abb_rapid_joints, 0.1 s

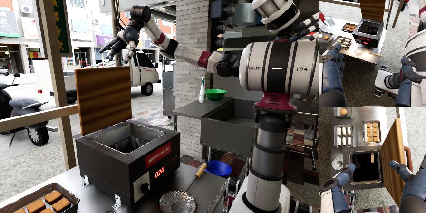R joints 155 74 52 89 93 83 -81, 530 -550 544, 55 -9 -83, 0 -99 10, 77, tips 0 -49 145, 23 103 129, 0 45 147, -23 103 129. L joints 142 65 93 137 134 51 -84, 283 67 611, 26 -78 -57, -96 -27 -8, 126, tips 0 76 145, 23 -74 147, 0 -74 147, -23 -74 147. Torso joints 335. Camera 1078 84 542, -77 -59 -25, -60 80 -2
T_ROB_R: MoveAbsJ [154.5,74.2,52.0,89.4,93.1,82.9,-80.5], vmax, fine, tool0;
T_ROB_R: g_MoveTo 76.8;
T_ROB_R: Set_thumb [0.0,-49.4,145.0];
T_ROB_R: Set_index [23.0,102.9,128.9];
T_ROB_R: Set_middle [0.0,45.0,146.7];
T_ROB_R: Set_ring [-23.0,102.9,128.9];
T_ROB_L: MoveAbsJ [142.2,65.4,93.1,137.4,133.8,50.6,-84.0], vmax, fine, tool0;
T_ROB_L: g_MoveTo 126.1;
T_ROB_L: Set_thumb [0.0,75.8,144.9];
T_ROB_L: Set_index [23.0,-74.1,146.5];
T_ROB_L: Set_middle [0.0,-74.1,146.5];
T_ROB_L: Set_ring [-23.0,-74.1,146.5];
Set_torso [335.2];

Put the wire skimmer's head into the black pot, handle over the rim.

T_ROB_R: MoveAbsJ [154.6,74.1,51.9,98.2,93.1,81.9,-71.4], vmax, fine, tool0;
T_ROB_R: g_MoveTo 76.1;
T_ROB_R: Set_thumb [0.0,-48.9,144.8];
T_ROB_R: Set_index [23.0,102.6,128.7];
T_ROB_R: Set_middle [0.0,45.6,146.6];
T_ROB_R: Set_ring [-23.0,102.6,128.7];
T_ROB_L: MoveAbsJ [142.2,65.4,93.1,137.4,133.7,50.6,-84.0], vmax, fine, tool0;
